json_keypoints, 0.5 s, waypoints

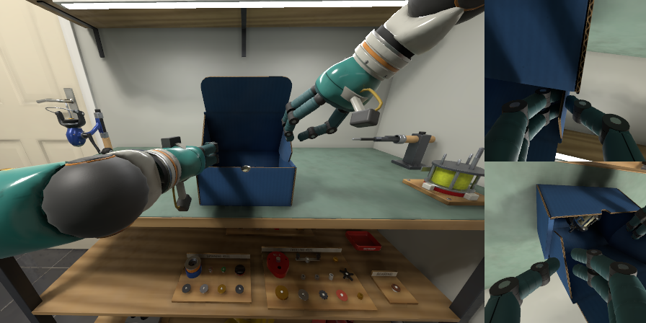R 531 -115 952, 58 39 -72, -23 92 31, 14, tips 0 -15 144, 12 15 147, -12 17 147. L 555 90 907, 98 -16 -11, 15 99 -8, 0, tips 0 7 145, 12 -7 146, -12 -9 146. Base. Head 0 20. Camera 196 0 1011, 94 0 -34, 0 -100 0
{"right": {"points": [461.3, -161.3, 1037.8, 534.9, -130.9, 946.4, 527.0, -99.1, 957.1], "thumb": [0.0, -15.4, 144.4], "index": [11.5, 15.3, 146.8], "middle": [-11.5, 16.9, 147.0]}, "left": {"points": [437.1, 109.2, 919.5, 556.4, 100.1, 906.0, 553.4, 80.3, 907.5], "thumb": [0.0, 6.7, 145.2], "index": [11.5, -7.4, 146.1], "middle": [-11.5, -8.5, 146.4]}, "base": [0.0, 0.0, 0.000], "head": [0.001, 0.349]}

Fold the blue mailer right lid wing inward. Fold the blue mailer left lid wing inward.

{"right": {"points": [465.3, -92.2, 1146.4, 571.1, -105.7, 1070.0, 506.9, -26.3, 1040.9], "thumb": [0.0, -52.0, 145.2], "index": [11.5, 51.4, 146.3], "middle": [-11.5, 51.2, 146.3]}, "left": {"points": [438.6, 109.5, 918.1, 557.9, 101.0, 904.1, 554.9, 80.9, 905.6], "thumb": [0.0, -7.2, 138.7], "index": [11.5, 5.2, 140.1], "middle": [-11.5, 3.9, 140.7]}, "base": [-0.1, 0.0, 0.000]}
